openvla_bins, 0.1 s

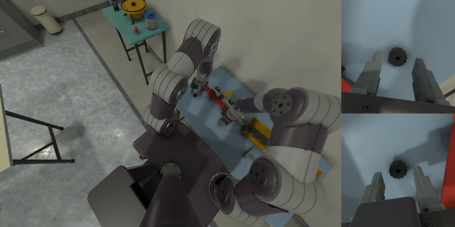R 330 53 722, 0 39 92, 77 -59 25, 46. L 180 -146 804, 0 38 93, -93 -33 14, 46. Base. Camera 733, 0 -38 -93

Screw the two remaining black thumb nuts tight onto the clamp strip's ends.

128 129 130 128 128 128 123 128 129 131 128 128 128 124 128 128 128
